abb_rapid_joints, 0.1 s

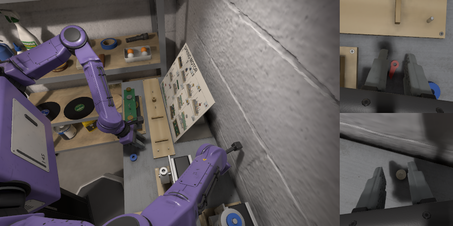R joints 114 36 35 81 94 35 23, 669 -290 54, 47 6 -88, 12 -99 0, 35. L joints 104 15 58 117 40 64 73, 426 -32 30, 41 -20 -89, -43 -90 0, 27. Torso joints 779. Base. Camera 374 -417 721, 29 54 -79, 87 -49 -2
T_ROB_R: MoveAbsJ [113.9,36.1,34.7,80.9,94.2,35.3,22.7], vmax, fine, tool0;
T_ROB_R: g_MoveTo 35.1;
T_ROB_L: MoveAbsJ [103.8,14.9,58.2,116.8,40.4,64.3,73.0], vmax, fine, tool0;
T_ROB_L: g_MoveTo 27.1;
Set_torso [779.3];
Set_base [0.0,0.0,0.0];

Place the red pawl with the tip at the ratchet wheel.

T_ROB_L: MoveAbsJ [102.3,14.5,57.2,115.9,38.8,63.4,73.6], vmax, fine, tool0;
